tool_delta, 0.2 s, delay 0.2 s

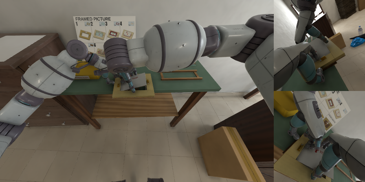R -23 370 383, 26 96 2, -3 -1 100, 110, tips 21 -7 154, 30 123 155, 6 123 154. L -116 403 400, 19 98 1, -98 19 -3, 20, tips 24 -30 134, 26 -85 137, 9 -56 80. Base. Camera 416, 0 77 64, 100 0 0

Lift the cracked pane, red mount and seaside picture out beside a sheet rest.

R500500501500500500495t500503500i500497500m500495500 L500500505499500500502t500500500i499496502m500500501 B500500500
